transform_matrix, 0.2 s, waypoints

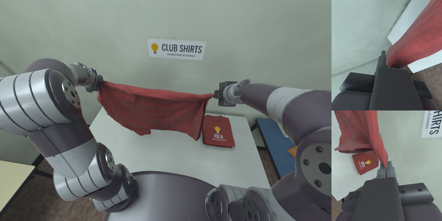R 480 -168 690, 70 11 -70, 70 9 71, 6. L 477 436 688, 63 31 -71, -63 -33 -71, 8. Base. Camera 15 11 1091, 64 9 -76, 15 -99 0
right matrix: -0.138 0.698 0.702 0.480 0.990 0.091 0.105 -0.168 0.010 0.710 -0.704 0.690; gripper: 0.006
left matrix: 0.451 -0.629 0.633 0.477 -0.892 -0.326 0.313 0.436 0.009 -0.706 -0.708 0.688; gripper: 0.008
base: 0.000 0.000 0.000

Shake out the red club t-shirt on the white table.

right matrix: -0.138 0.700 0.701 0.483 0.990 0.091 0.105 -0.167 0.010 0.709 -0.705 0.689; gripper: 0.004
left matrix: 0.451 -0.632 0.631 0.479 -0.893 -0.326 0.312 0.436 0.009 -0.703 -0.711 0.687; gripper: 0.006
